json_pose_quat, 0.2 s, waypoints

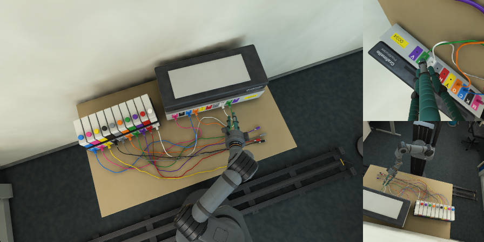R 560 -288 109, 80 -37 -48, -43 20 -88, 27. Base. Camera 315 97 1303, 26 -8 -96, -32 -95 -1
{"arm": {"position": [0.560, -0.288, 0.109], "rotation": [0.275, -0.463, 0.724, -0.432], "gripper": 0.027}, "base": [0.000, 0.000, 0.000]}

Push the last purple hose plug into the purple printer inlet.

{"arm": {"position": [0.541, -0.296, 0.105], "rotation": [0.240, -0.400, 0.758, -0.456]}}
